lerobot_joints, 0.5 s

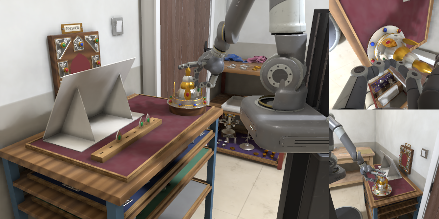R joints 29 3 -40 141 47 17 -72, 267 -397 150, 32 -36 -88, 58 -66 48, 0, tips 0 4 168, 30 126 155, 0 22 180, -30 127 155. Torso joints 764. Base. Camera 409 871 486, 2 -94 -34, -100 -2 0
{"j1.pos": 28.8, "j2.pos": 2.6, "j3.pos": -40.2, "j4.pos": 141.3, "j5.pos": 47.0, "j6.pos": 16.9, "j7.pos": -71.9, "grip.pos": 0, "thumb_x.pos": 0.0, "thumb_y.pos": 4.0, "thumb_z.pos": 168.1, "index_x.pos": 30.3, "index_y.pos": 126.4, "index_z.pos": 155.1, "middle_x.pos": 0.0, "middle_y.pos": 22.2, "middle_z.pos": 180.0, "ring_x.pos": -30.3, "ring_y.pos": 126.5, "ring_z.pos": 155.3, "t1.pos": 763.6, "forward.pos": 0.0, "left.pos": 0.0, "turn_left.pos": 0.0}

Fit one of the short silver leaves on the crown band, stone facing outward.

{"j1.pos": 30.7, "j2.pos": 3.8, "j3.pos": -38.3, "j4.pos": 142.2, "j5.pos": 57.9, "j6.pos": 15.6, "j7.pos": -82.0, "grip.pos": 0, "thumb_x.pos": 0.0, "thumb_y.pos": 8.6, "thumb_z.pos": 165.9, "index_x.pos": 30.3, "index_y.pos": 125.8, "index_z.pos": 155.2, "middle_x.pos": 0.0, "middle_y.pos": 5.9, "middle_z.pos": 173.9, "ring_x.pos": -30.3, "ring_y.pos": 126.6, "ring_z.pos": 155.4, "t1.pos": 763.6, "forward.pos": 0.2, "left.pos": 0.0, "turn_left.pos": 0.0}
